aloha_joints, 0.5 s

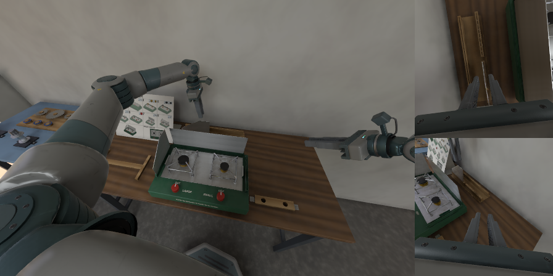R joints 59 59 -56 116 -97 53 -5, 641 -200 292, 44 63 -64, 81 -58 0, 20. L joints 85 41 -85 69 -86 83 -51, 741 330 209, 4 -17 -98, -98 -22 0, 26. Torso joints 783. Base. Head 23 46. Camera 131 31 709, 64 27 -72, 39 -92 0
[1.481, 0.724, -1.488, 1.199, -1.506, 1.455, -0.885, 0.20, 1.035, 1.038, -0.971, 2.019, -1.688, 0.921, -0.090, 0.15, 0.783, 0.000, 0.000, 0.000, 0.401, 0.799]

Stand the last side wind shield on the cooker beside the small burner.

[1.407, 0.708, -1.499, 1.180, -1.540, 1.375, -0.905, 0.20, 1.035, 1.038, -0.971, 2.019, -1.688, 0.921, -0.090, 0.15, 0.783, 0.000, 0.000, 0.000, 0.400, 0.799]
